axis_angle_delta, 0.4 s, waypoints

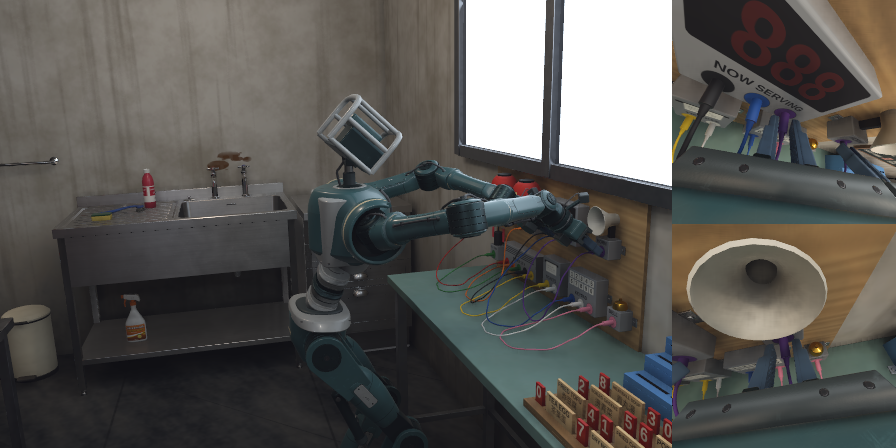R 622 -353 258, 76 -1 -65, 0 -100 1, 24. L 622 -195 257, 76 -30 -58, -1 -89 46, 17. Base. Camera -368 -1802 717, 19 96 -22, 98 -20 -4

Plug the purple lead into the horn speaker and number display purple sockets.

right position: -3.1 -0.4 2.0; rotation: -0.52 -0.84 -0.14 0.3
left position: -3.7 1.8 2.0; rotation: 0.37 -0.91 0.19 0.3; gripper: 2.4
base: 0.0 0.0 0.0
